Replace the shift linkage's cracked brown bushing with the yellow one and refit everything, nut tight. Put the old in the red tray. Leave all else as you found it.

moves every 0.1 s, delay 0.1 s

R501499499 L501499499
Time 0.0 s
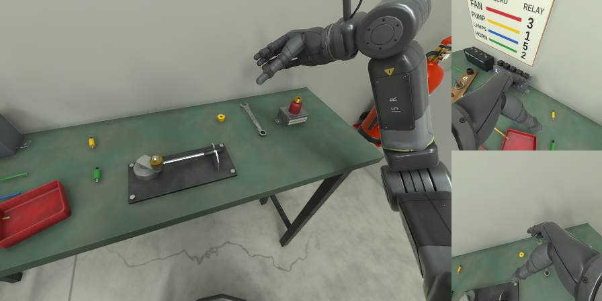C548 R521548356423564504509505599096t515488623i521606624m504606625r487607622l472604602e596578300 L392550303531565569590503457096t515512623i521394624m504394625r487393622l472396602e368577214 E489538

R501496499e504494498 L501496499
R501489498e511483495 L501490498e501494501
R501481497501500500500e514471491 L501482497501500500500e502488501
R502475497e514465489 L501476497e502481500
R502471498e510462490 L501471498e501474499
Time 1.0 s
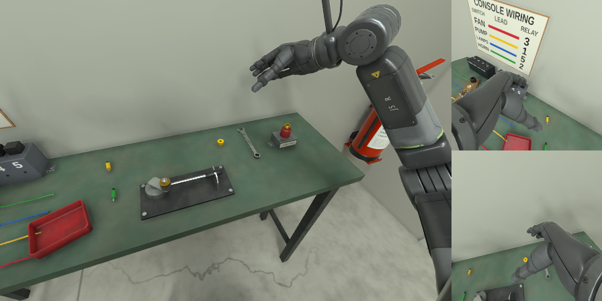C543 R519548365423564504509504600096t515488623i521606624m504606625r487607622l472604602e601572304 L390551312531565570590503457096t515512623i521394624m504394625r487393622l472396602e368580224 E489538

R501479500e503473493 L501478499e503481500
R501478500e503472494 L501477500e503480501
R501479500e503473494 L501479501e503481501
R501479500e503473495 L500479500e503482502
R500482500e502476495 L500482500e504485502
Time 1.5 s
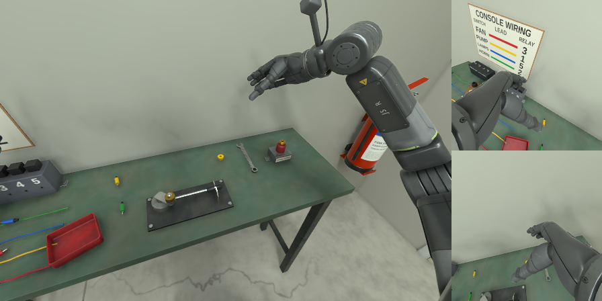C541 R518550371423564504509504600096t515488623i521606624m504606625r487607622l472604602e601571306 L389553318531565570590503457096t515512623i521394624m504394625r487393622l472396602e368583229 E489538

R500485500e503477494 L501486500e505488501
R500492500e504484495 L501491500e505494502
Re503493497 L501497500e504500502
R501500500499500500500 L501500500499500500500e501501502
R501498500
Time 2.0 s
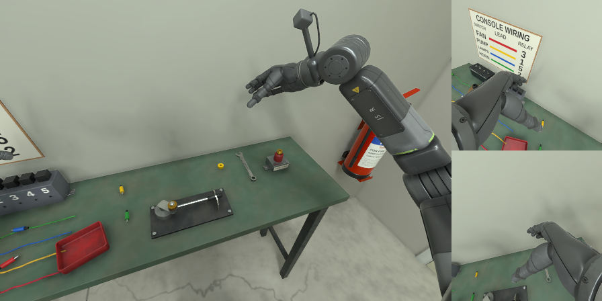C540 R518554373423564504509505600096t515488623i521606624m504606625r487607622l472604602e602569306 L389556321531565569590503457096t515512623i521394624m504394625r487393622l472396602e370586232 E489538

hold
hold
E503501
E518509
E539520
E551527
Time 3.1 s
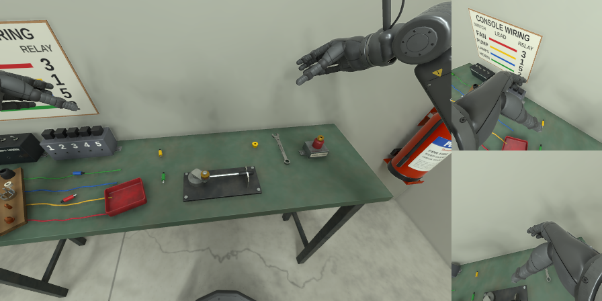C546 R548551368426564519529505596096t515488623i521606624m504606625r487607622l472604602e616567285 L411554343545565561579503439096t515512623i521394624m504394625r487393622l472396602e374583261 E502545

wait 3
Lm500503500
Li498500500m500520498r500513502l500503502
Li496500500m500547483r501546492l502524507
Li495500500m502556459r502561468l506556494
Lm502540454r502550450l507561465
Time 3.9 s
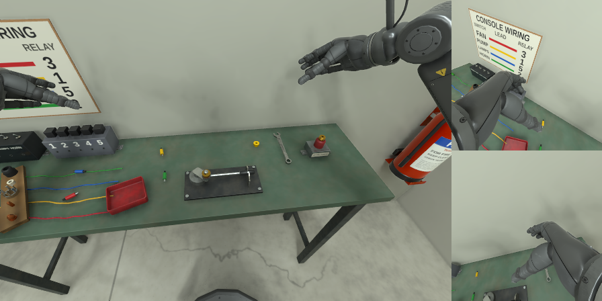C546 R549551368426564520530505595096t515488623i521606624m504606625r487607622l472604602e616567284 L411554344545565561579503439085t515512623i518395624m504429617r488425620l473411608e374583261 E502545

Li498500500m502516467r501521456l504539454
Lr501505475l502510464
Lm500500496l500500488
Lr501500496l501500497
Rm500497500 Lm500500499l501500498
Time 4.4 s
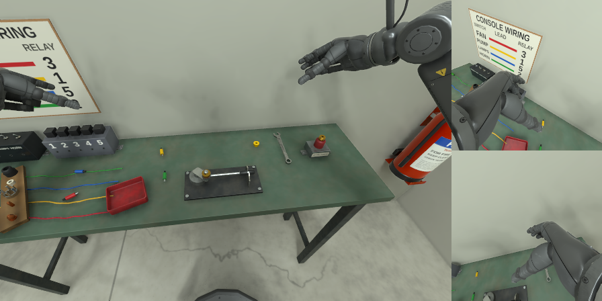C546 R549551368426564520530505595096t515488623i521606624m504606625r487607622l472604602e616567284 L411554344545565561579503439072t515512623i516395624m506456575r490460568l479462563e374583262 E502545

Ri498500500m500480498r500487501l500497502
Ri496500500m500453483r500460494l502476507
Ri495500500m502444459r502439468l506444494
Rm502460454r503449451l507439465 Ll500499499
Ri498500500m502484467r502475452l504461454
Rr501495473l502490464
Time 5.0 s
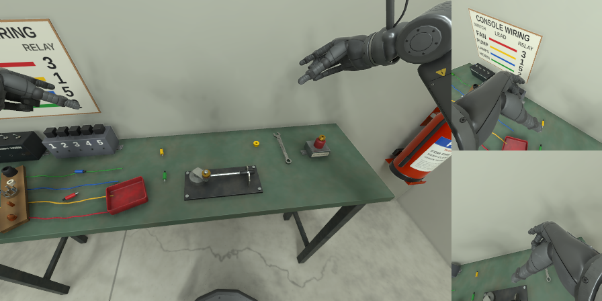C546 R549551368426564520530505595073t515488623i516605624m506547589r489545593l477549597e616567284 L411554344545565561579503439072t515512623i516395624m506456574r490460566l479461560e374583262 E502545

Rm500500496l500500488
Rt500501500i500499500l501501495 Lt500499500i500501500
R499506495t500506501i500493501m500500499 L506502499501505503500t500494502i500506502
R497515489501501500500t500512501i500489501 L513507499502511506500t500489501i500511501
R495526483501502500500t500514501i499486498 L519510499502516507500t500486500i499515498
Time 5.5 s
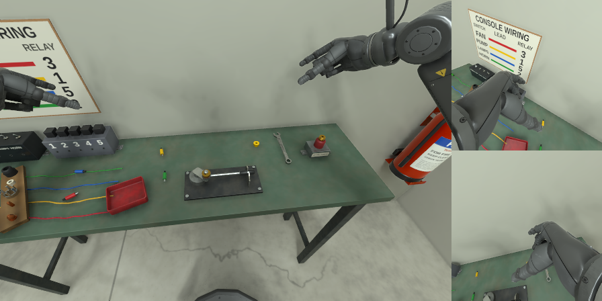C546 R548552367426564520530505595068t515490623i516602624m506544575r490540566l479539561e617567284 L412554344545566560578504437069t515511623i516396624m506456574r490460566l479461560e374584261 E502545

R493534478501502500500t500513496i500486492l500500499 L521511499502517508500t500488498i500512496
R492540475501502500500t500512489i500486484 L521510499502517508500t500491493i500510489
R492542474501502500500t500512483i501489485 L521511499503518508500t500490487i501511484
R492542474501502499500t500509486i501490491 L521511499503518508500t501490485i501511487
R491542474501502499500t501511492i501490497 L521511500502518509500t501490488i501510493
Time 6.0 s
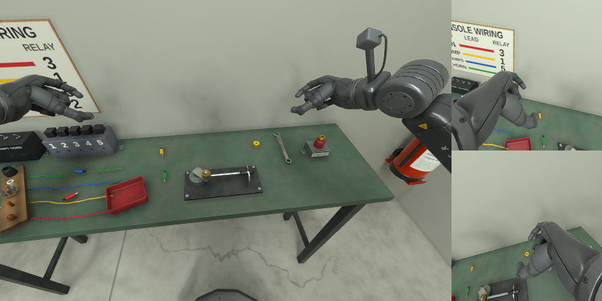C546 R545570357427564524533503594035t516512615i516579610m506544574r490540566l479539560e623575273 L422560343552571548554516418039t516491618i516419615m506456574r490460566l479461560e375589258 E502545

R491541474t501511497i501495500 L521511500502517509500t501488494i501510499
R492540475501501500500t501507499i501495500 L521511500502517508500t500490498i501511500
R493536478501502500500t500502500 L522511500502518508500t501489500i501505500
R494531482501502500500t500499500 L521511500502518508500t500495500i500501499
R496523486t500499500 L521511500503517508500t500498498i501506497m500500499r500500498l500500499
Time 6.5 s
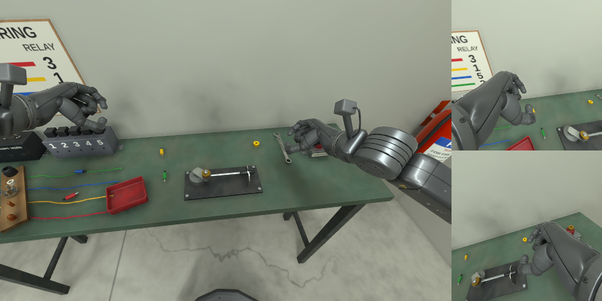C546 R540591344428564528536501593017t517524607i517569608m506544574r490540566l479539560e626583261 L433567343554577534523525406015t517475607i517434608m506456574r490460566l479461560e376590259 E502545

R497517490i500499499 L521511500503517508500t499506499i500503500m501500500r499500500l500501500
R498509494500500499500t501505499i501494498m500500498r500500498l500501499 L522511500502517508500t501500500i500502501m500500501l500501500
Rt501503500i499500500m501500500r500501500l501500500 L521511500502517508500t501497501m500500501r500500501l500500501
R500500500t500505499i500496499m500500499r500500499l500500499 L521511500502517508500t501496500
Rt500499500i499503501m500500501r500500501l500500501 L522511500502518508500i500502499l500499500
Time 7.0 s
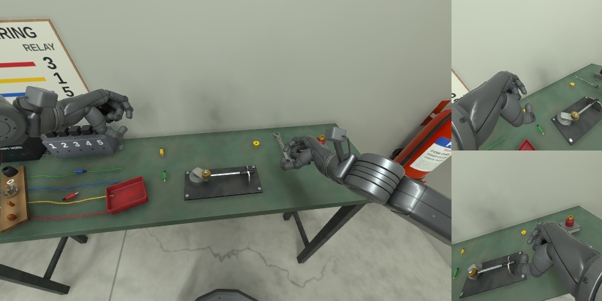C546 R539599340429564529537500593013t517526606i518565607m506544573r490540565l479539559e626586257 L444573342550584521489530405012t517473607i518436608m506457574r490460566l479461560e378590262 E502545

Rt500499500 L522511500502518508500t500501500i500499500
L522511500502517508500t500499500i500499500
L522511499502517508500i500499500
L522511499502517508500
L522511499502518508500
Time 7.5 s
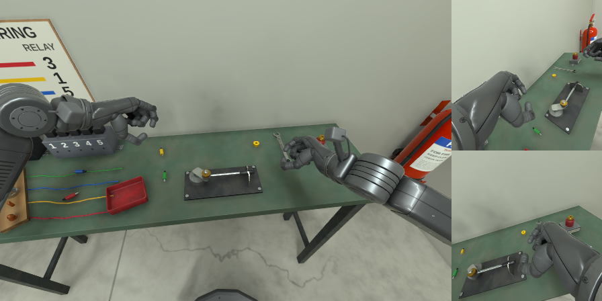C546 R539599340429564529537500593015t517526606i517568608m506544574r490540566l478539560e626586257 L455580342542590509456529415010t518471606i518436608m506457575r490460566l478461560e382591270 E502545

L522511500502518508500
L522511499503517508500
L523511499503517508500
L522511499502517508500
L522511498502518509500
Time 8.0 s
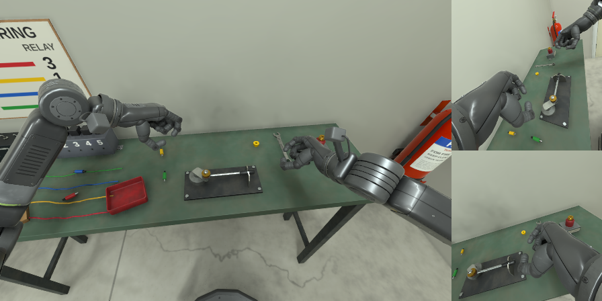C546 R539599340429565529537500593015t517526606i517568608m506544574r490540566l478539560e626586257 L466586341530595502428524435009t518470606i518436608m506457574r490460566l478461560e389591280 E502545

L522511498502517509500
L522512499502517508500
L521513499502517508500
L520514498502517508500
L519515498503517508500
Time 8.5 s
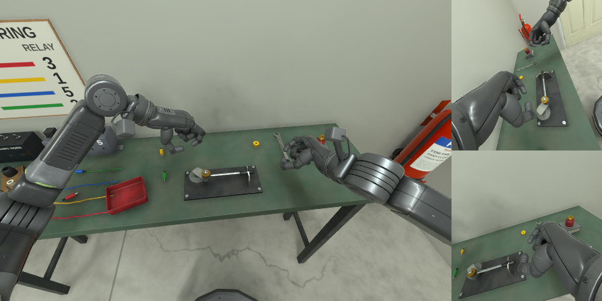C546 R539599340429564529537500593015t517526606i517568608m506544574r490540566l478539560e626586257 L476593340514599498409513461009t518470606i518436608m506457575r490460566l478461560e399591291 E502545

L517516498503517508500
L515520498502515507500
L512523498501511505500
L508524498501507503500
L504520499
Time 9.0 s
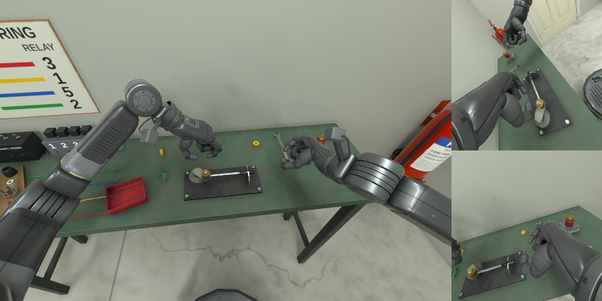C546 R539599340429564529537500593015t517526606i517568608m506544574r490540566l478539560e625586257 L484603340501600499401501488009t518470606i518436608m506457575r490460566l478461560e408591296 E502545

L501513499
L499505499
hold
hold
hold
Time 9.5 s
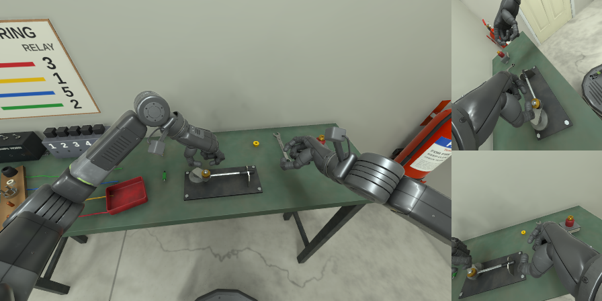C546 R539599340429564529537500593015t517526606i517568608m506544574r490540566l478539560e626586257 L486609340500600500400500491009t518470606i518436608m506457575r490460566l478461560e408593295 E502545

hold
hold
R499498498 L499498499
hold
L499498499
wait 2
L499506500
L498513501
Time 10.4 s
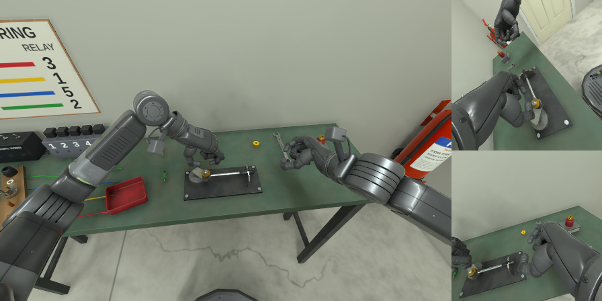C546 R539599339429564529537500593015t517526606i517568608m506544574r490540566l478539560e626586257 L485609340500600500400500490009t518470606i518436608m506457574r490460566l478461560e408593295 E502545

L498518501
L498517501
L498514501
L498510500
L499507500
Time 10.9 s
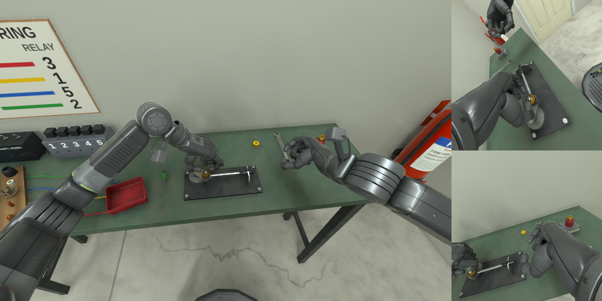C546 R539599339429564529537500593015t517526606i517568608m506544574r490540566l478539560e626586257 L485617341500600500400500490009t518470606i518436608m506457574r490460566l478461560e408596293 E502545

L500505499
L500503499
L500503499
hold
hold
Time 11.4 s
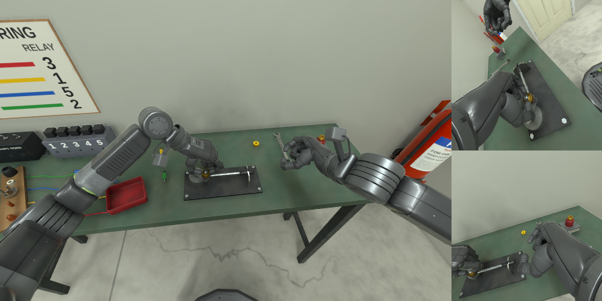C546 R539599339429564529537500593015t517526606i517568608m506544574r490540566l478539560e626586257 L485620341500600500400500491009t518470606i518436607m506457574r490460566l478461560e408598292 E502545

hold
L499500500500498500500t500495500i500504501
L499500500500497500500
L499500500500496500500
L499500499500497500500i500504500
L499500499500496500500t501499498i501504498m500500499r500500499
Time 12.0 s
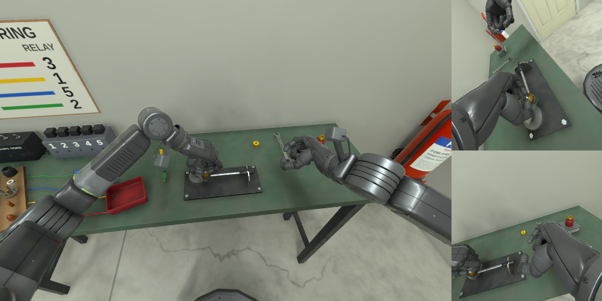C546 R539599339429564529537500593015t517526606i517568608m506544574r490540566l478539560e626586257 L485620341500600500401500486003t517466606i518440608m506457574r490460566l478461560e408598292 E502545

L500500499500495500500t501490494i502511494m500500497r500500497l501500498
L500500499500493500500t503481488i504518488
L499499499500491500500t502480488i504519487m500500497r500500497l501500497
L499499499500485500500t503478486i505521486m500500497r500500497
L499499499500480500500m500500497r500500497l501500498
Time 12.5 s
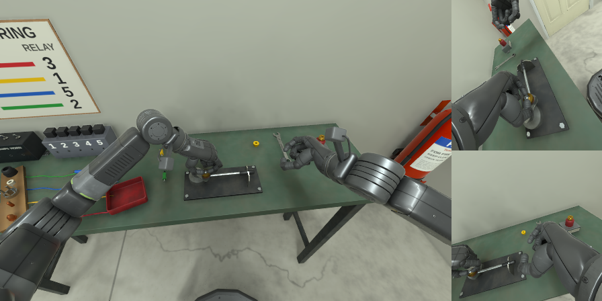C546 R539599339429564529537500593015t517526606i517568608m506544574r490540566l478539560e626586257 L485620341500600500403500474001t517465605i519441607m506457571r490460563l479460557e407599290 E502545

L499499499500478500500t503478487m500500497r500500497l500500498
L498499499500477500500t503480487i504520486m500500497r500500497l500500498
L498499500500477500500t503481489i504518488m500500497l500500498
L499499500500479500500t502484490i503516489m500500497r500499497l500499498
L499499499500486500500t502486492i503514491m500500497l500499498
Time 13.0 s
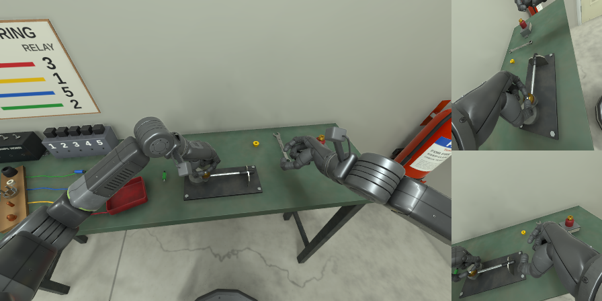C546 R539599339429564529537500593015t517526606i517568608m506544574r490540566l478539560e625586257 L485619341500600500421500439001t518465606i519441608m506456566r490460559l479460554e405601287 E502545

Lt501487493i502513492l500499498
Lt501488493m500499498r499499499
Ll500499499
Lt501489494i502512493m500499499r499499499l500499499
L499500499500493500500r500499499
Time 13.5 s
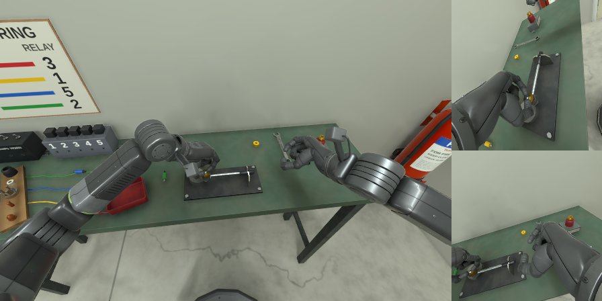C546 R539599339429564529537500593015t517526606i517568608m506544574r490540566l478539560e626586257 L485619341501600500427500432001t518465606i520442608m506456563r490459557l478459552e406602286 E502545

R499499499 L499500499500480500500
L499500498500468500500
L499500498500462500500
L499500498500460500500
L499500498500460501500
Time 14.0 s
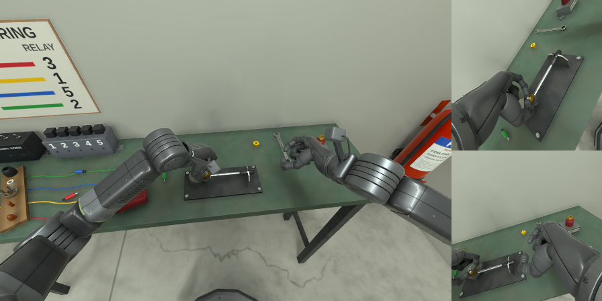C546 R539599339429564529537500593015t517526606i517568608m506544574r490540566l478539560e626586257 L484619341501600500464501407001t518465606i522442608m506455563r490458556l478458551e411606286 E502545

L500500498499459501500t502489494r500499500
L500500498499459500500
L500500499500467500500e528503508
L500500499500483501500
hold
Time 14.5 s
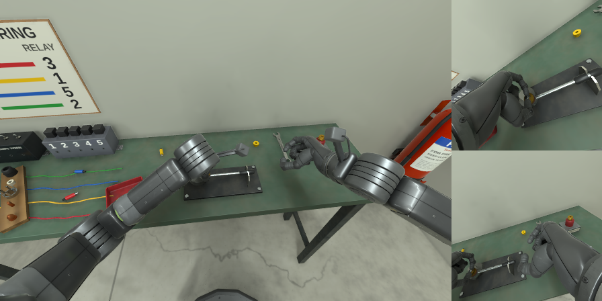C546 R538599339429564529537500593015t517526606i517568608m506544574r490540566l478539560e625586257 L484619340501600501527500404001t518465606i522442608m506455563r490457556l478458551e426611289 E502545

hold
L499500500500503500500t501492496i498509494
L500500500500508500500t500497499i499503499
L499500500500517500500t500501500i501500500
L499500500500527500500t500501500i502499500
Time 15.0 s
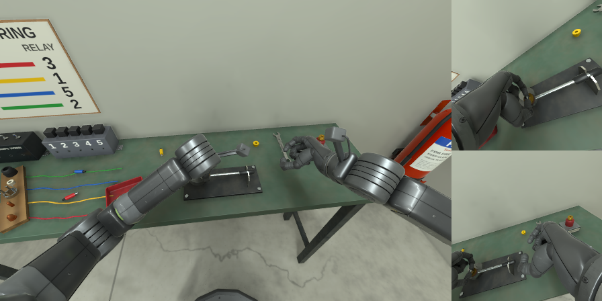C546 R538598339429564529537500593015t517526606i517568608m506544574r490540566l478539560e625586257 L484619340500600500521500402002t518465606i520442608m506455563r490457556l478458551e426610290 E502545

L499500500500539499500t500502500i501498500
L500500500500547499500t500503501i501497500
L500500500500550499500t500504501i500496500m500500501r500500501l500500501
L500500501500552500500t500502500i500496500
L500499501500552499500i500496500
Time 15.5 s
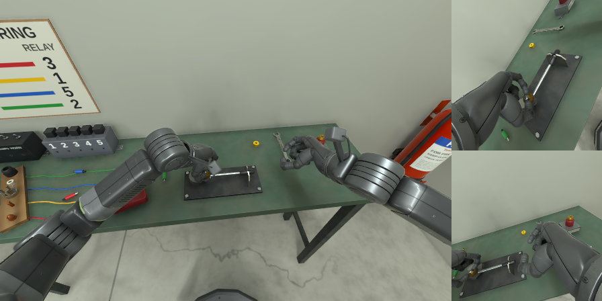C546 R539598339429564529537500593015t517526606i517568608m506544574r490540566l478539560e626586257 L485620341500600500449500414007t518469607i522438608m506455563r490457556l478458551e411606287 E502545

L500499501500551499500
L500499500500551499500i500498501
L501499500500551499500i499501501m500501502r500501501l500501501
L501499500500552499500t500499500i497501500m500501511r500503509l501503508
L502499499500552499500t500495499i496504498m500501509r500502507l501502506
